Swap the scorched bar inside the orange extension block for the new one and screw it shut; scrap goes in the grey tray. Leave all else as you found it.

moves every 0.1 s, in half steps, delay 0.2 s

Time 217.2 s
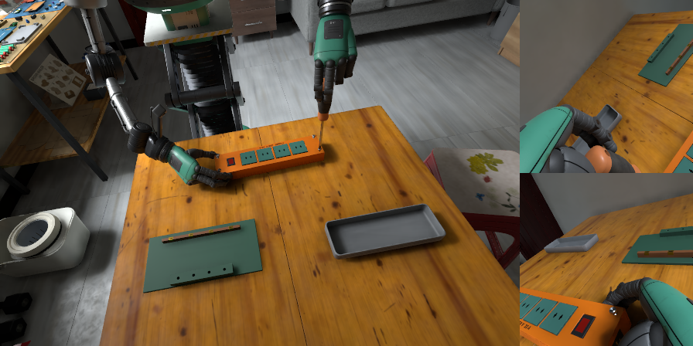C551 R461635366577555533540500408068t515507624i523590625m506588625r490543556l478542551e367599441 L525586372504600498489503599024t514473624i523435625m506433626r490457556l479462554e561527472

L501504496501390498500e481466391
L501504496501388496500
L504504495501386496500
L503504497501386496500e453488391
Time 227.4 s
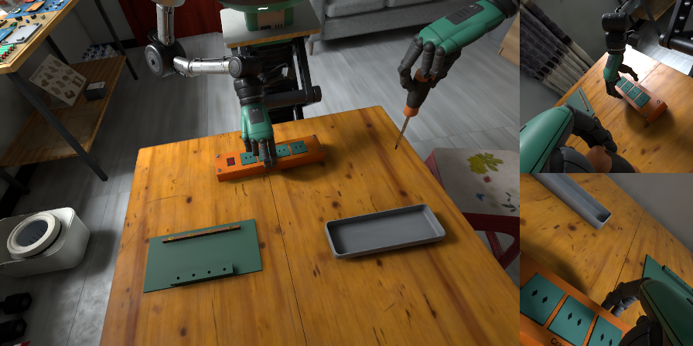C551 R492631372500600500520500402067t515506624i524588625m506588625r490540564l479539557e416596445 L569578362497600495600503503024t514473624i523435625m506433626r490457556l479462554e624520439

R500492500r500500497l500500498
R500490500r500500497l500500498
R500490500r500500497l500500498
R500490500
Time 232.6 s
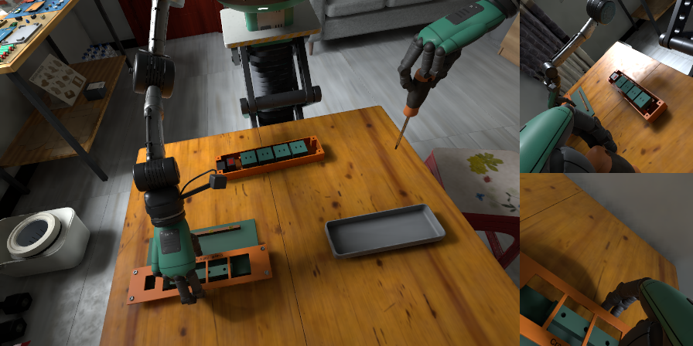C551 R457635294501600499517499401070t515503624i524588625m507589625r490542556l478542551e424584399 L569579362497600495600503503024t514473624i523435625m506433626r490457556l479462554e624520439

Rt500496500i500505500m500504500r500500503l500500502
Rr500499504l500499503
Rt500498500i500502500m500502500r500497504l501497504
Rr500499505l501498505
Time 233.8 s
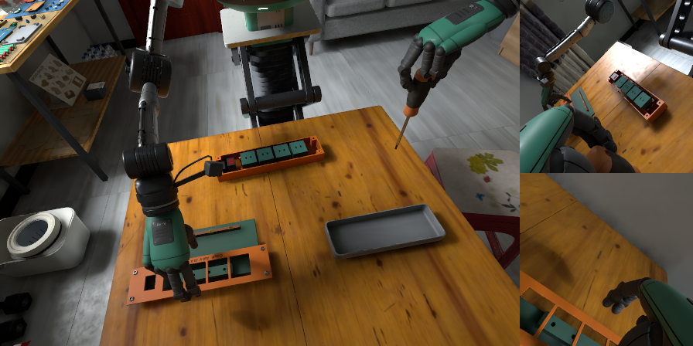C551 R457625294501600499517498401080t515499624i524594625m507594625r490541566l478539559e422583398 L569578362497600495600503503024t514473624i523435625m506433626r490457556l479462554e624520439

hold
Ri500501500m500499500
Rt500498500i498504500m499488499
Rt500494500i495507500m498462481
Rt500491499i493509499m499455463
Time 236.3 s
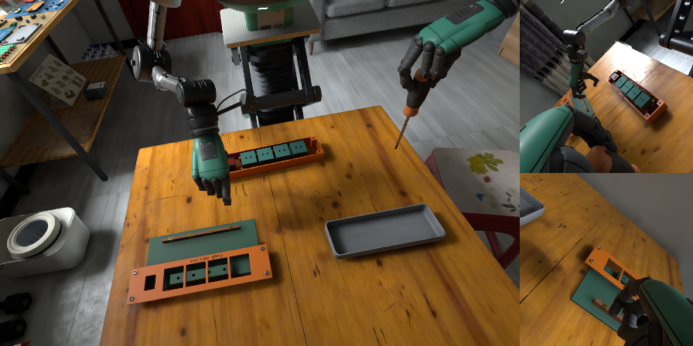C551 R471625344501600499518499402029t516517609i516578613m506543573r490540565l479539559e410592434 L569579362497600495600503503024t514473624i523435625m506433626r490457556l479462554e624520439

R532504603t500495500i499504498m500500502l500500502
R524518577502498500500i500501498
R514532549
R505526522
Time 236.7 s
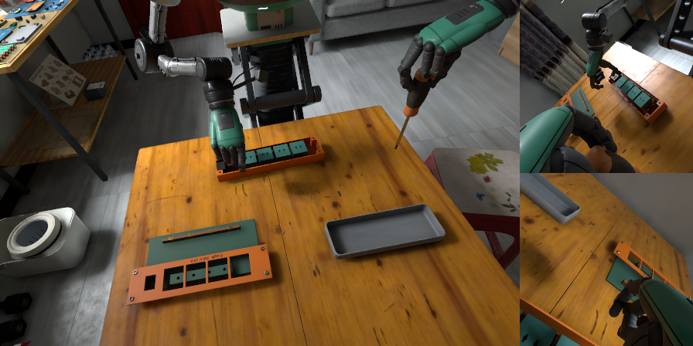C551 R478626367501600499519499402031t516515609i515579610m506543574r490540566l479539560e409592447 L569578362497600495600503503024t514473624i523435625m506433626r490457556l479462554e624520439

R501510508
hold
hold
R500508500
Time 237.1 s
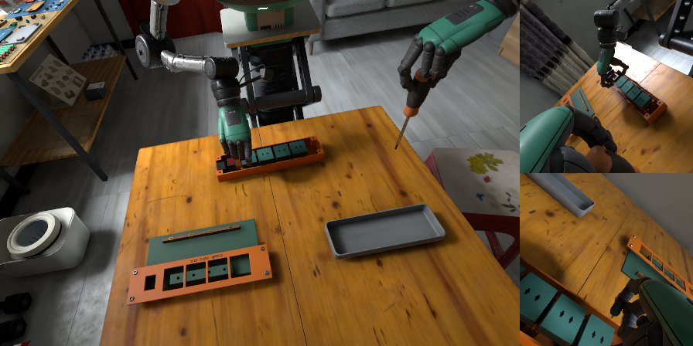C551 R478629370501600500520500402031t516515608i516579609m506543574r490540566l479539560e409591450 L569579362497600495600503503024t514473624i523435625m506433626r490457556l479462554e624520439

R500516498
R500520500
R500518500
R498520500
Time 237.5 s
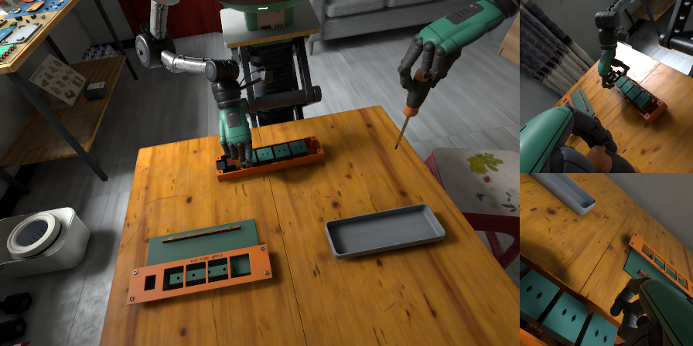C551 R479632370501600500520500402031t516515608i516579609m506543574r490540566l479539560e409591450 L569579362497600495600503503024t514473624i523435625m506433626r490457556l479462554e624520439

R498518500500498502500
R498512500
hold
R498510500500500500500
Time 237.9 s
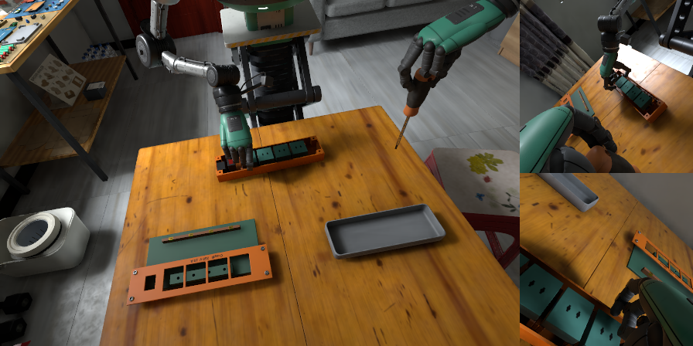C551 R479634370500600500521500402031t516515607i516579609m506543574r490540566l479539560e409591450 L569578363497600495600503503024t514473624i523435625m506433626r490457556l479462554e624520439

hold
Rt500499501
Rt500503499i500498499
Rt501505499i501495499
hold
Rt501506500i501495500
Rt501505500i500500499
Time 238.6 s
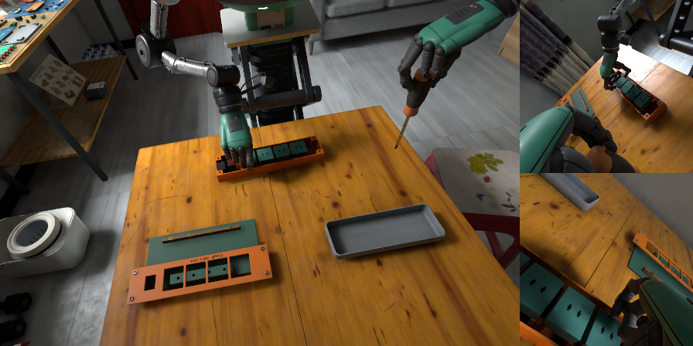C551 R478634370500600500521500402027t516518606i516576608m506543574r490540566l479539560e409591450 L569578363497600495600503503024t514473624i523435625m506433626r490457556l479462554e624520439

Rt500501500i500498499
Rt500503499i500495498m500500498r500501499l500500498
Rt500506499i501492498m500500497r500500497l501500497
R500502500t500507499i501492498m500500497
R500498500i501492498m501500497r500500497l501501497
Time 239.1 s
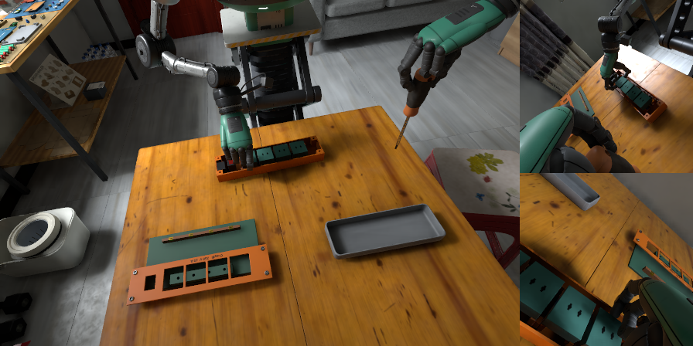C551 R478635370500600500521500402024t516520606i516574607m506543573r490540564l479539558e409591450 L569578362497600495600503503024t514473624i523435625m506433626r490457556l479462554e624520439

R500488500m501500497r500500497
R500476500t501508499m500500497r500500497l500500498e493498493
R499466496t501508498m500500497r500500497l500500498
R503464479
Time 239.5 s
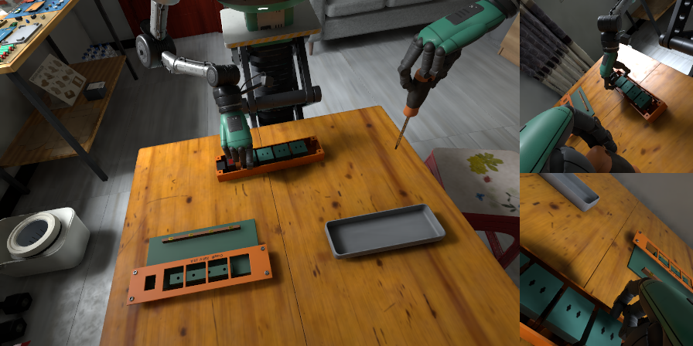C551 R478633370500600500521500402024t516519607i516574607m507543569r490540561l479540555e408591450 L569579362497600495600503503024t514473624i523435625m506433626r490457556l479462554e624520439

R507468459m500500497r500501497l500501498
R511480432
R513492414500502500500m500500497l500501498
R512502408m500501498r499501499
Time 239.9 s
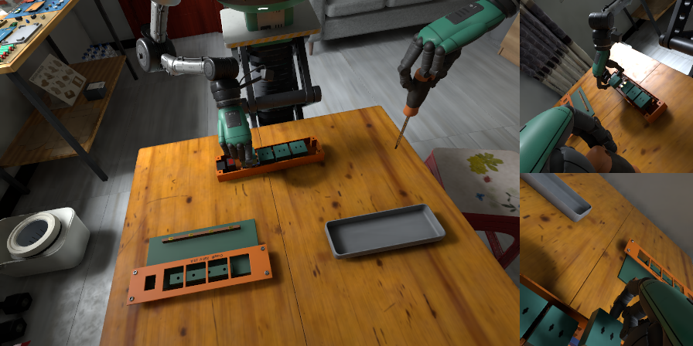C551 R480627360500600500521500402024t516520607i516574607m506543565r491541557l479541552e412594442 L569578362497600495600503503024t514473624i523435625m506433626r490457556l479462554e624520439

R511508418
R507524445
R505538473m500501499r500502499l500501500
R501546492
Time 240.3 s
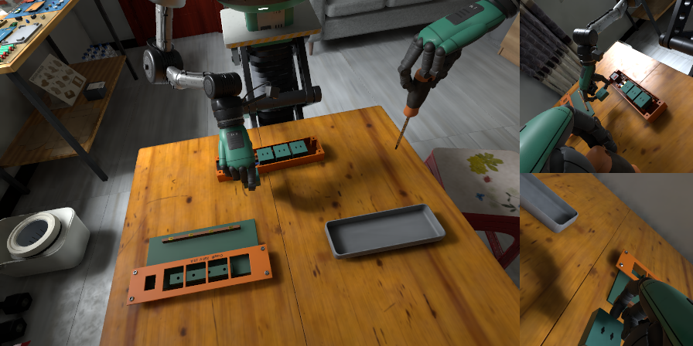C551 R482629346500600500520501402024t516520607i516574607m506544563r490541556l478541551e419596430 L569579362497600495600503503024t514473624i523435625m506433626r490457556l479462554e624520439

R500542500
R500532502
R500522500
hold
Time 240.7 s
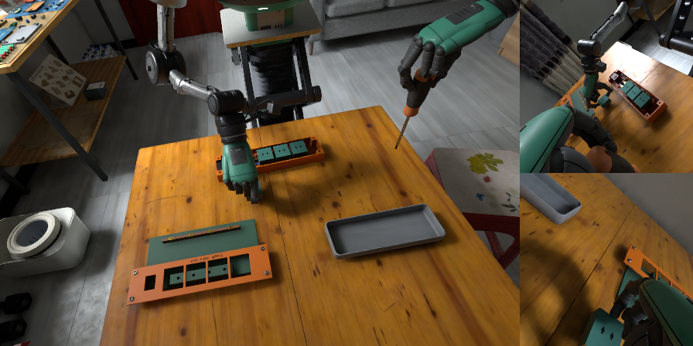C551 R482638345500600500520500402025t516520607i516574607m506545562r490543556l478542551e420596431 L569578362497600495600503503024t514473624i523435625m506433626r490457556l479462554e624520439

hold
R498500502
hold
Rt500506499i501494499
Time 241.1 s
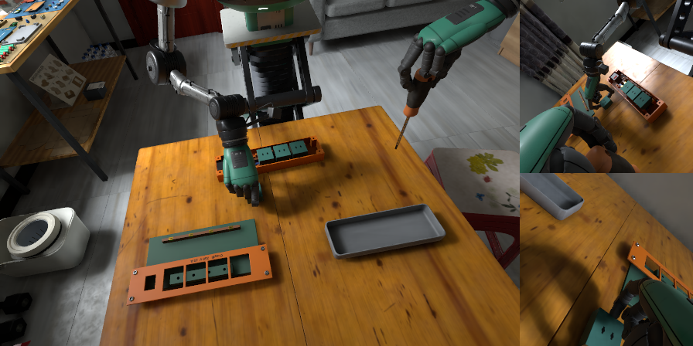C551 R482639345500600500520500402025t516520606i516574607m506545562r490543556l478542551e420596432 L569578362497600495600503503024t514473624i523435625m506433626r490457556l479462554e624520439

Rt500502500i500498500
Rt500499500i500501500
Rt499499500
Rt499498500i500501499
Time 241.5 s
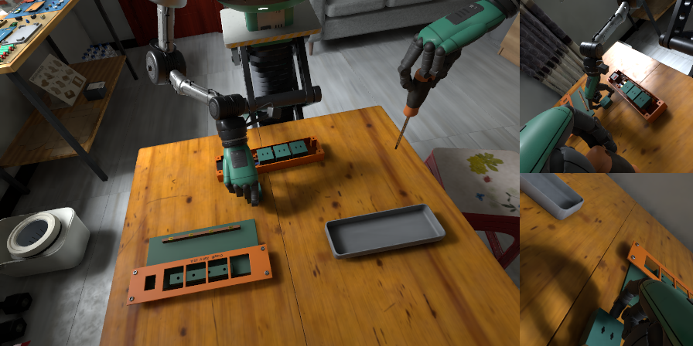C551 R482639345500600500520500402026t516519606i516575608m506545562r490543556l478542551e420596432 L569579362497600495600503503024t514473624i523435625m506433626r490457556l479462554e624520439

Rt500497501i500502499
R500500500t500496503i500503501
Rt500498502i499503502m500500501r500499501l500500501
Rm500499505r500498504l501498503
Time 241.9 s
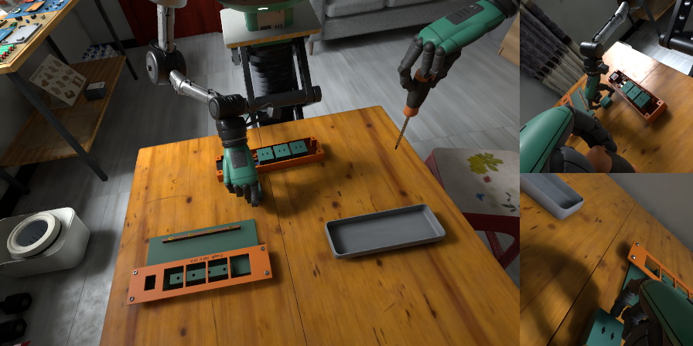C551 R482639345500600500520500402030t516516608i516577607m506545562r490543556l478542551e420596432 L569579362497600495600503503024t514473624i523435625m506433626r490457556l479462554e624520439

Rm500498507r500499503l501497504
R500496500t500499499m500498508r500499506l500499504
R500478500m500500506l500500503
R500456502l500500503
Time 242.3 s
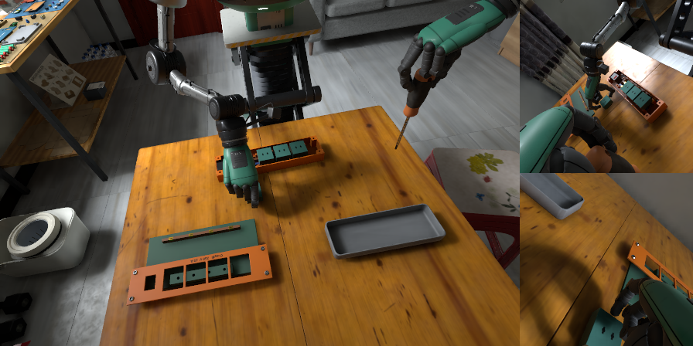C551 R482638345500600500520500402031t516515608i516579609m506543571r490541562l478540556e420596432 L569579362497600495600503503024t514473624i523435625m506433626r490457556l479462554e624520439

R503438506m500501502r500500502
R506436517r500500502l500500502
R514456549m500500501r500500502e492498515
R521486582l501500501e487500542
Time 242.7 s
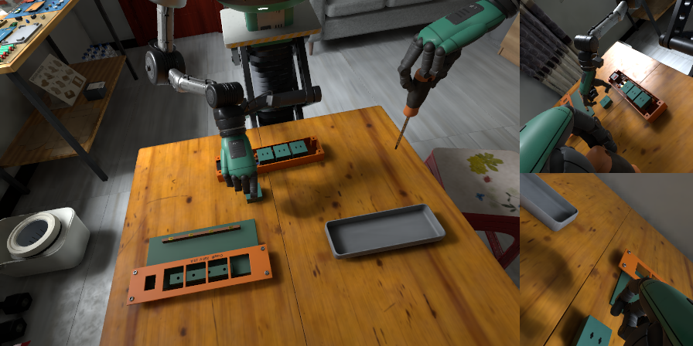C551 R483627347500600499520499402032t516514608i516579609m506544574r490541565l478540559e419596431 L569579362497600495600503503024t514473624i523435625m506433626r490457556l479462554e624520439

R527504601r500499501e488500560
R527510599l501499501
R523514582
R516520558
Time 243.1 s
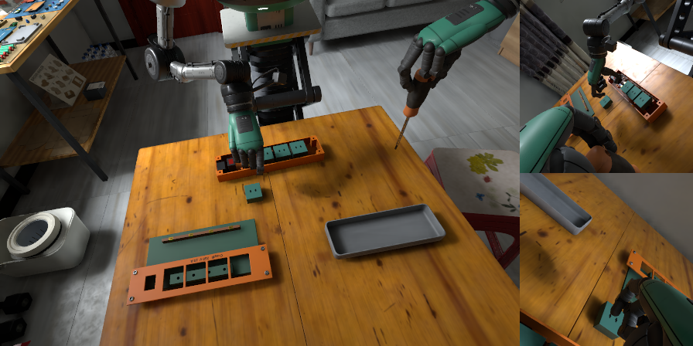C551 R488627366500600499520499402032t516514608i516579609m506544574r490540566l479539560e417596441 L569578362497600495600503503024t514473624i523435625m506433626r490457556l479462554e624520439

R508516531
hold
hold
hold
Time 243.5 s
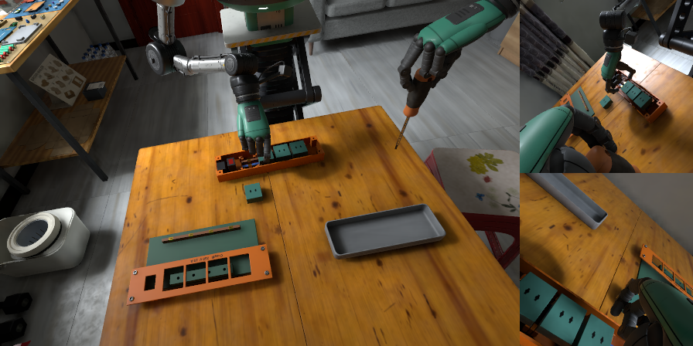C551 R490629372500600500520500402032t516514608i516579609m506544574r490540566l479539560e417595447 L569579362497600495600503503024t514473624i523435625m506433626r490457556l479462554e624520439

R500506500
R500514500
R500520500
R500520500500498500500
R500518500
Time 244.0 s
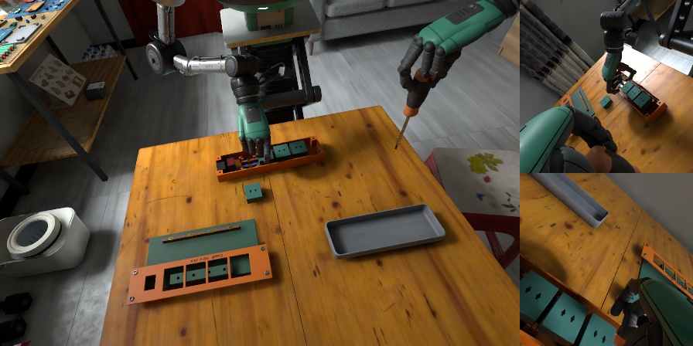C551 R490631372500600500520500402032t516514608i516579609m506544574r490540566l479539560e417595447 L569579362497600495600503503024t514473624i523435625m506433626r490457556l479462554e624520439

R498518500
hold
R498510500t500500501
hold
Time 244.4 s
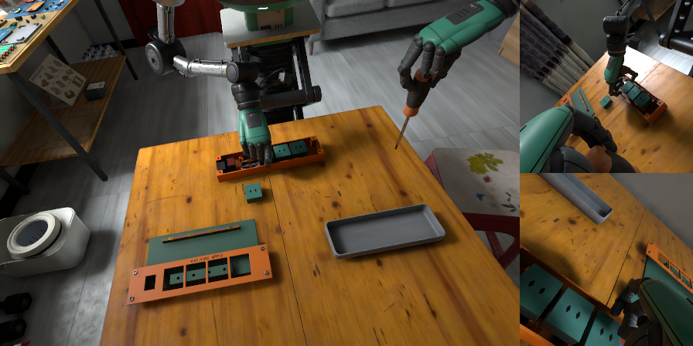C551 R490634372500600499521499402032t516514607i516579609m506544574r490540566l479539560e416595447 L569578363497600495600503503024t514473624i523435625m506433626r490457556l479462554e624520439

hold
Rt501505499i501495499
hold
hold
R500506500500500500500i499500500
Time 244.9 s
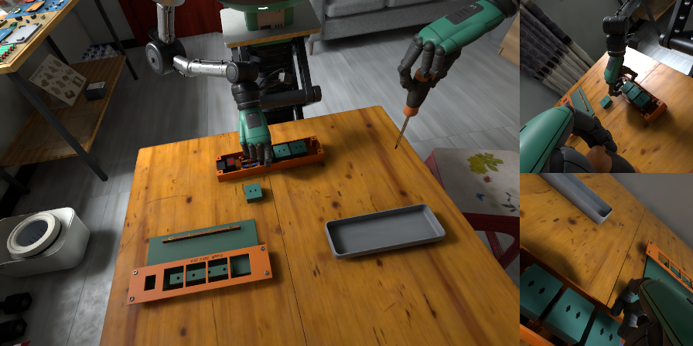C551 R490635372500600500521500402026t516518607i516575607m506544574r490540566l479539560e416595447 L569579363497600495600503503024t514473624i523435625m506433626r490457556l479462554e624520439

Rt500503499i500497499m500500499r500500499l500500499
Rt501506499i501494498m500500497r500500497l500500497
Rt500507499i501492498
Rm500500497r500500497l501500497
R498500500t501508499i501492498m500500497r500500497l501501497
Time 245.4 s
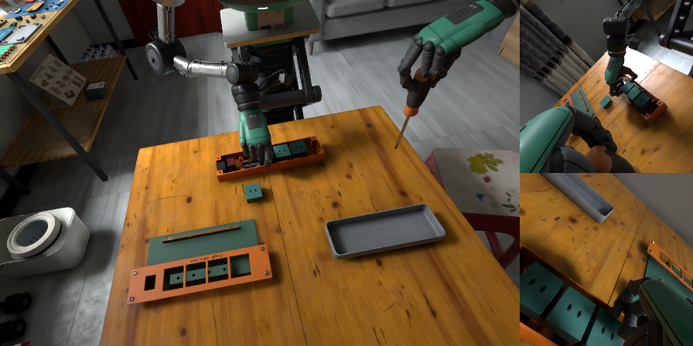C551 R490635372500600500521500402024t516519606i516574607m506544572r490540564l479539557e416595447 L569578362497600495600503503024t514473624i523435625m506433626r490457556l479462554e624520439

R498494500m500500497r500500497
R500484500m500500497r500500497l500500498
R500470500t500508498m500500497r500500497l500500498
R503462490
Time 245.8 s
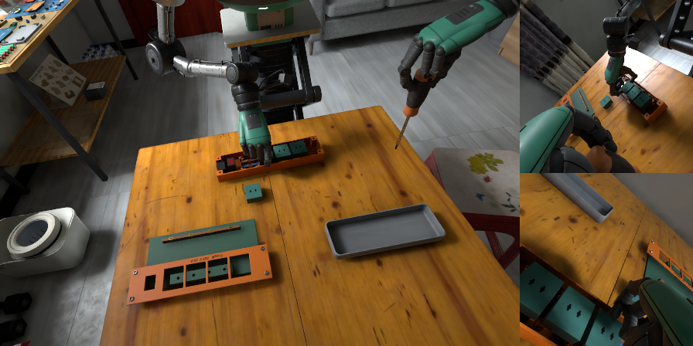C551 R490634372500600500521500402024t516519607i517573607m506544568r490540561l479540555e416595447 L569579362497600495600503503024t514473624i523435625m506433626r490457556l479462554e624520439

R506464471m500500497r500501498l500501498
R511474444
R516488423
R519498411m500501498r499501499l500501499
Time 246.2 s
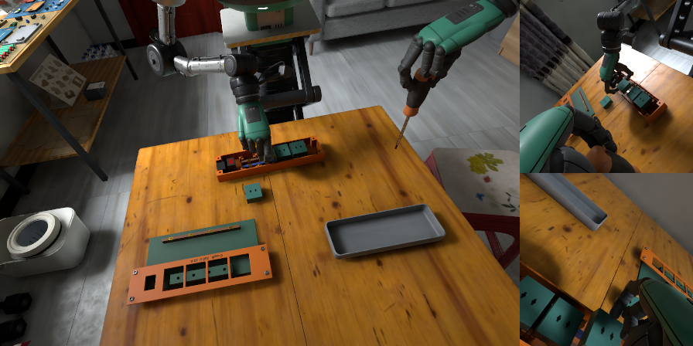C551 R490627368500600500521500402024t516519607i516574607m506544565r491540558l479540552e420597442 L569578362497600495600503503024t514473624i523435625m506433626r490457556l479462554e624520439

R517504411
R513516430
R507532461r500502499e511500474
R502542484e499500496
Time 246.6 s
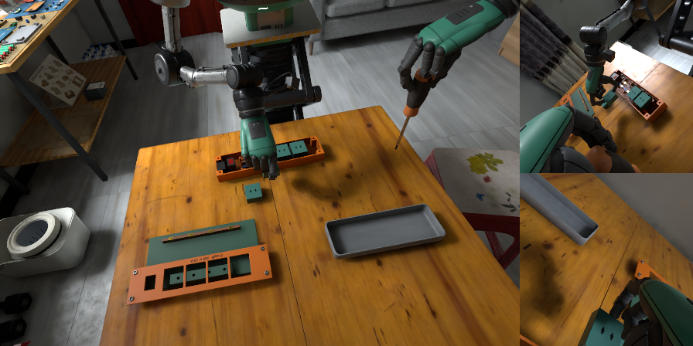C551 R494628349500600501521501402025t516519607i516574607m506545562r490541557l478541551e428598430 L569579362497600495600503503024t514473624i523435625m506433626r490457556l479462554e624520439

R499544496e497500506
R500536500e499500508
R500528502e499500506
R498518502500502500500e499500504
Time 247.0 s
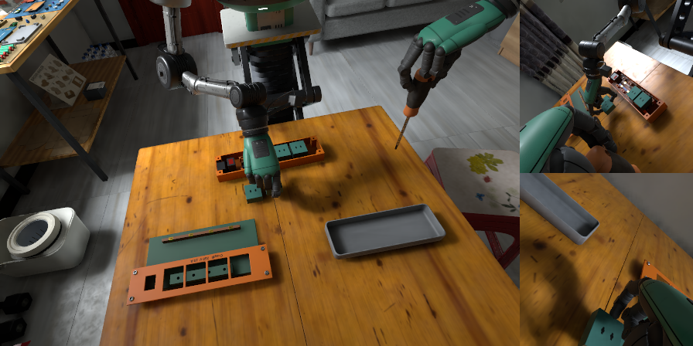C551 R495636347500600500521500402025t516519607i516574607m506545562r490543556l478541551e428598429 L569578362497600495600503503024t514473624i523435625m506433626r490457556l479462554e624520439

hold
hold
hold
Rt500504499i500496499
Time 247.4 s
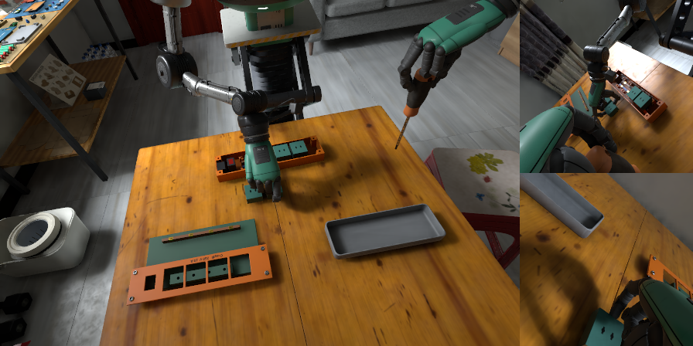C551 R495639347500600500520500402025t516520606i516574607m506545562r490543556l478541551e428598430 L569579362497600495600503503024t514473624i523435625m506433626r490457556l479462554e624520439

Rt500499500i500499500
Rt499499500i500501500
Rt498498501i500501500
Rt498498501i500502500
Rt500497502i500503500
Rt501497502
Rt501498501i499502502m500499504r500500503l500500502
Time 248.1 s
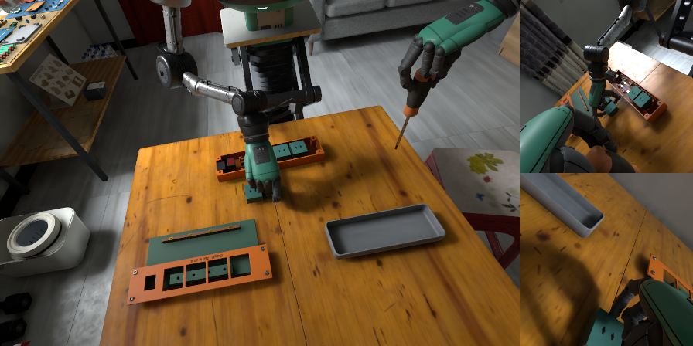C551 R495639347500600500520500402028t514517607i516576607m506545562r490543556l478541551e428598430 L569579362497600495600503503024t514473624i523435625m506433626r490457556l479462554e624520439

Rm500499506r500499504l500499503
Rm500500507r500498507l501498506
R500488500m500500506
R500466500m500500505r500501503l500500503
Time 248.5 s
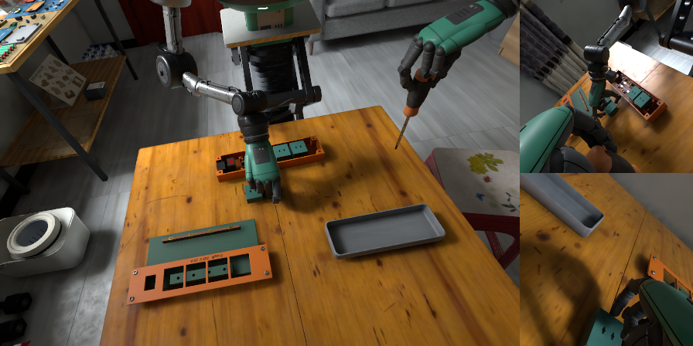C551 R495639347500600500520500402032t516515609i516579609m506544568r490541561l478540555e428598430 L569578362497600495600503503024t514473624i523435625m506433626r490457556l479462554e624520439

R503446504m500499504r500500502l500500502
R503434510m500500502l500500502
R508446531r500499502
R515472565
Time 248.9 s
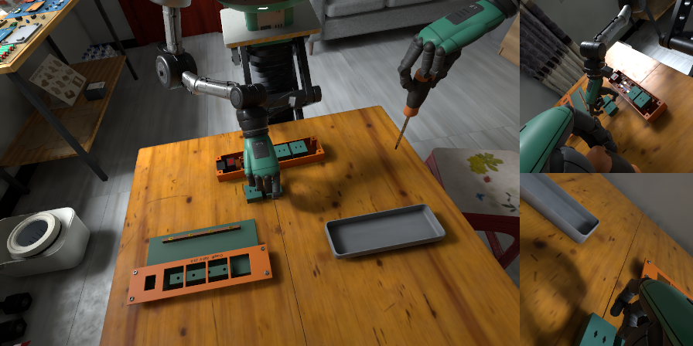C551 R495631348500600500520500402031t516514609i516579609m506543574r490541564l478539558e428598429 L569578362497600495600503503024t514473624i523435625m506433626r490457556l479462554e624520439

R522496594
R523506602
R522512590
R515518571
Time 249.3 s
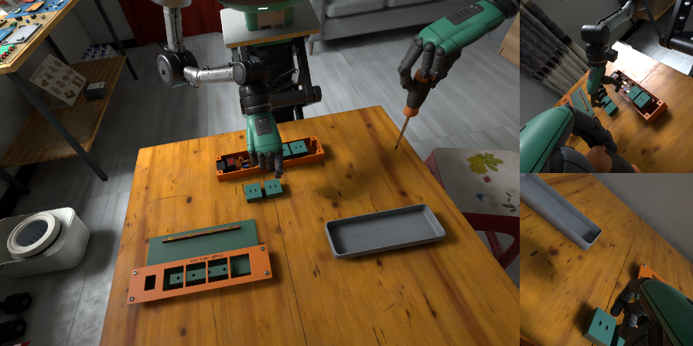C551 R498626361500600500520500402032t516514609i516579609m506544574r490541566l478539559e427599438 L569579362497600495600503503024t514473624i523435625m506433626r490457556l479462554e624520439

R510518543e489498524
R505510520
hold
R500500500
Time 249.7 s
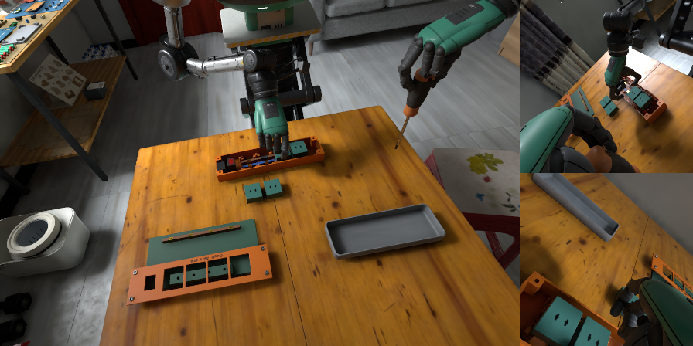C551 R501629374500600500520500402032t516514609i516579609m506544574r490541566l478539559e425599444 L569579362497600495600503503024t514473624i523435625m506433626r490457556l479462554e624520439

hold
R500504500
R500510500
R500516500
R500518500
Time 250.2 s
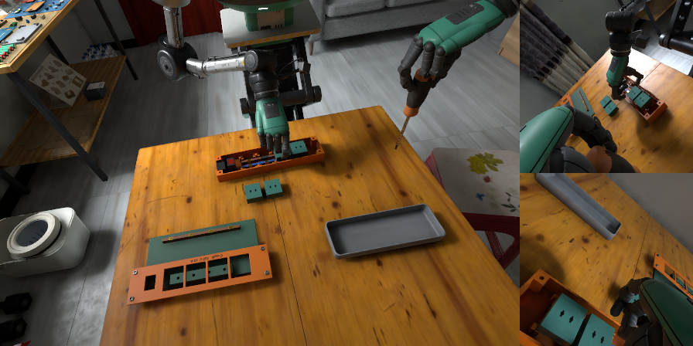C551 R501630374500600500520500402032t516514609i516579609m506544574r490541566l478539559e425599444 L569578362497600495600503503024t514473624i523435625m506433626r490457556l479462554e624520439

R500520500
R498520500
R498514498
Ri500501500
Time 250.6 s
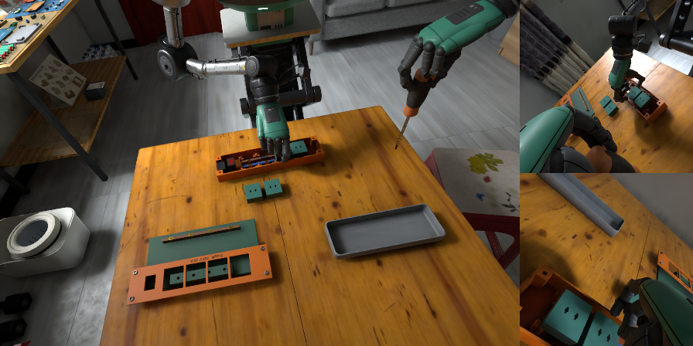C551 R501634374500600500520500402031t516515608i516578609m506544574r490541566l478539559e425598445 L569578362497600495600503503024t514473624i523435625m506433626r490457556l479462554e624520439

R498510500
hold
hold
Rt501505499i501496499
hold
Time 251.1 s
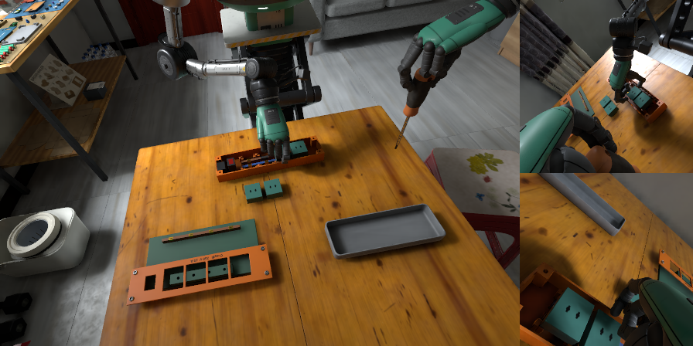C551 R501634374500600500520500402031t516515608i516579608m506544574r490541566l478539559e425598445 L569579363497600495600503503024t514473624i523435625m506433626r490457556l479462554e624520439

hold
Rt501506500i500495500
Ri500499500
Rt500500499
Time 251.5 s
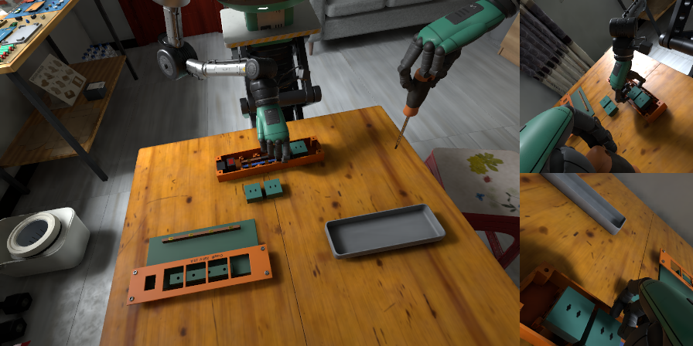C551 R501635374500600501520501402025t516519607i516574608m506544574r490541566l478539559e425598445 L569579362497600495600503503024t514473624i523435625m506433626r490457556l479462554e624520439

Rt500503499i500497499m500500499r500500499
Rt501506499i501493498m500500497r500500497l500500497
Rt501508499i501492498l501500497
R500504500m500500497r500500497
R500500500i501492498m500500497r500500497l501501498
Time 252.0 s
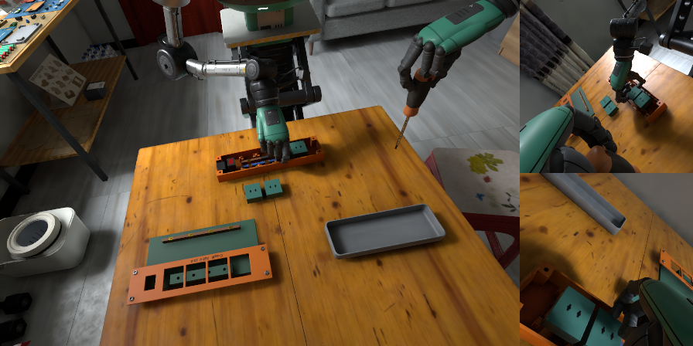C551 R501635374500600500520500402024t516519606i516574607m506544571r490541563l479539557e425598445 L569578362497600495600503503024t514473624i523435625m506433626r490457556l479462554e624520439

R500494500m500500497l500500498
R500484500m500500497r500500497l500500498
R500470500t500508498m500500497l500500498
R503462490m500500497r500501497l500501498
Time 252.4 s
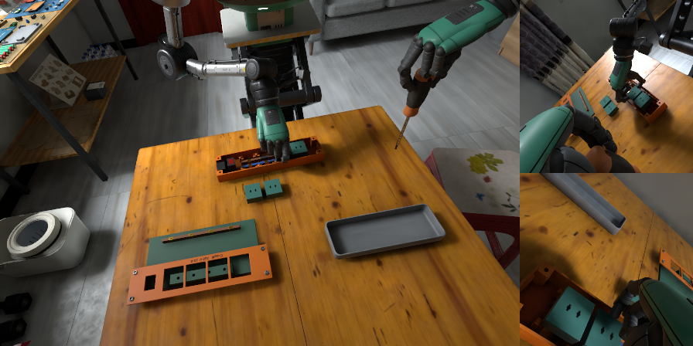C551 R501634374500600501520501402024t516519607i516573607m506544568r490540560l479540554e425599445 L569579362497600495600503503024t514473624i523435625m506433626r490457556l479462554e624520439

R506464471
R513472446m500501497l500501498
R520486423r499501498
R523498412
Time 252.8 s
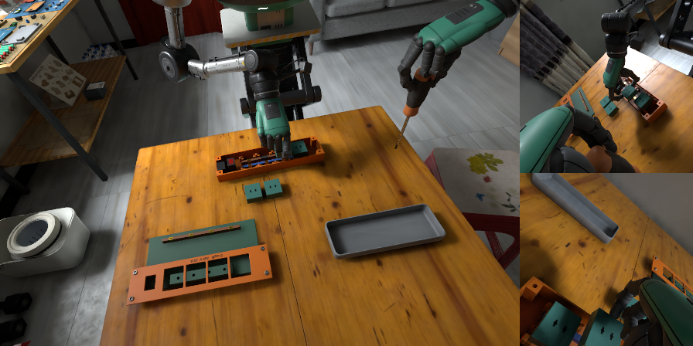C551 R503626366500600500520500402024t516519607i516573607m507545564r490541557l478541552e429600440 L569578362497600495600503503024t514473624i523435625m506433626r490457556l479462554e624520439

R523506412e529496432
R515518431e512492440
R509532461
R502544486
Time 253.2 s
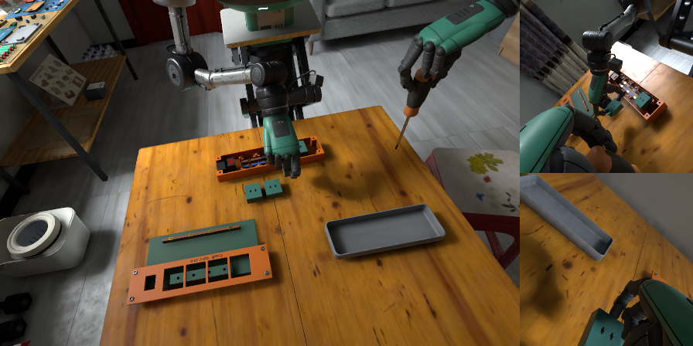C551 R507628352499600501520501402025t516519607i516574607m507545563r490542556l478541551e436599427 L569578362497600495600503503024t514473624i523435625m506433626r490457556l479462554e624520439

R501544496
R498538500
R498528500
R498516502
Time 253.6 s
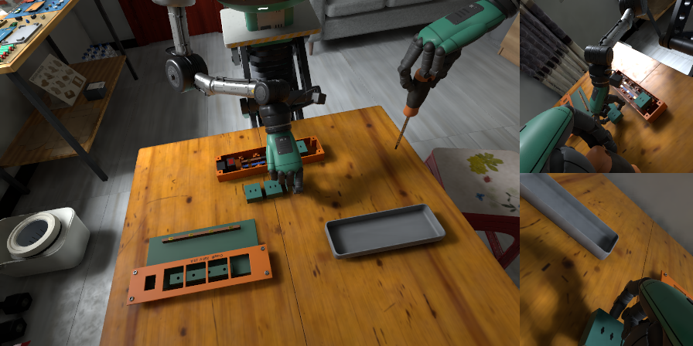C551 R507637350500600501520501402025t516519607i516574607m507545563r490542556l478541551e435599426 L569578362497600495600503503024t514473624i523435625m506433626r490457556l479462554e624520439

hold
hold
hold
hold
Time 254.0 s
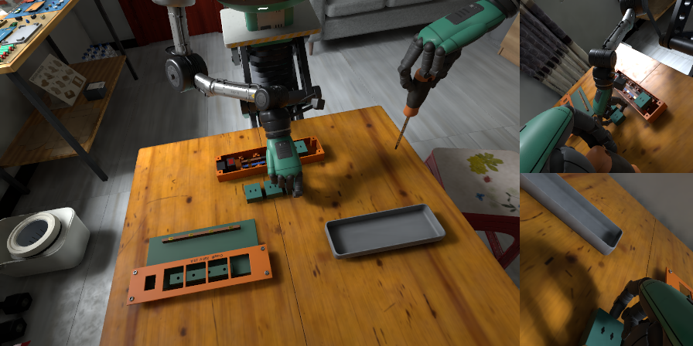C551 R507638350500600500520500402025t516520606i516574607m507545563r490542556l478541551e435599427 L569578362497600495600503503024t514473624i523435625m506433626r490457556l479462554e624520439

R500502500t500504499i501496499
Rt500500501i500499500
Rt499499500i500501500
R500500500t498498500i499501500
Rt498498501i499502500
Rt500497502i500503500
